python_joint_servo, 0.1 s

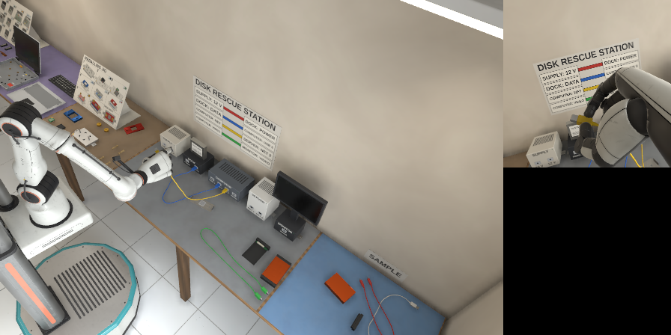R joints 51 3 135 -62 -80 118, 529 -142 347, 50 68 -54, 86 -37 34, 1, tips 25 51 154, 27 81 157, 9 64 89, -14 62 79, -31 60 72. Torso joints 564. Base. Camera -63 -1170 1550, 53 43 -73, 71 -69 11
arm.servo_j([0.894, 0.045, 2.357, -1.075, -1.393, 2.067])
arm.gripper.move(0.001)
arm.move_thumb(0.025, 0.051, 0.154)
arm.move_index(0.027, 0.081, 0.157)
arm.move_middle(0.009, 0.064, 0.089)
arm.move_ring(-0.014, 0.062, 0.079)
arm.move_little(-0.031, 0.060, 0.072)
torso.move(0.564)
base.move(0.000, 0.000, 0.000)

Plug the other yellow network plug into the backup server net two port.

arm.servo_j([0.895, 0.046, 2.356, -1.075, -1.394, 2.067])
arm.gripper.move(0.000)
arm.move_thumb(0.027, 0.063, 0.148)
arm.move_index(0.029, 0.069, 0.150)
arm.move_ring(-0.015, 0.062, 0.078)
arm.move_little(-0.031, 0.060, 0.071)
base.move(0.000, -0.003, 0.000)
